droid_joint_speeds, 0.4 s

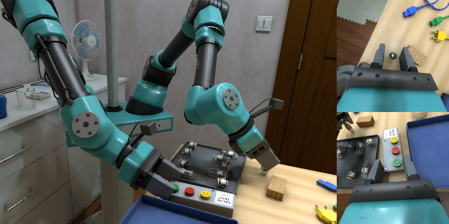R joints 1 48 89 96 29 -139, 745 -88 923, 64 65 -41, 72 -70 0, 49. L joints -15 53 92 -80 63 -50, 765 171 939, 35 61 -71, 87 -50 0, 38. Camera 1161 -317 1253, -84 43 -34, 45 89 4

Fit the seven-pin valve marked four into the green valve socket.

[0.00, 0.00, 0.00, 0.00, 0.00, 0.00, 0.58, 0.00, 0.00, 0.00, 0.00, 0.00, 0.00, 1.00]
